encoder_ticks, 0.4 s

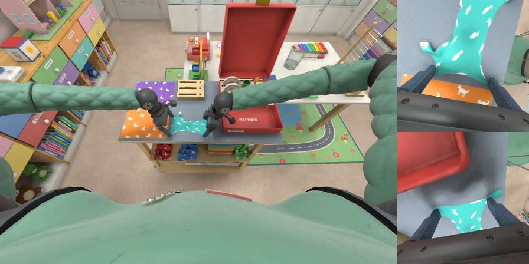R joints 78 41 -113 124 62 -52 7, 541 -38 775, 4 32 -95, -99 11 0, 96. L joints 71 54 -104 124 -111 55 -19, 550 147 775, -1 -32 -95, -100 2 0, 108. Torso joints 711. Base. Head 0 60. Camera 124 1 1453, 49 0 -87, 0 -100 0
2936,2513,763,3456,2748,1461,2126,96,2853,2665,868,3458,785,2677,1837,108,711,0,0,2048,2048,2733

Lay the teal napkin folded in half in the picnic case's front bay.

2944,2517,751,3442,2772,1468,2071,101,2850,2662,865,3454,780,2677,1838,109,709,0,0,2048,2048,2733
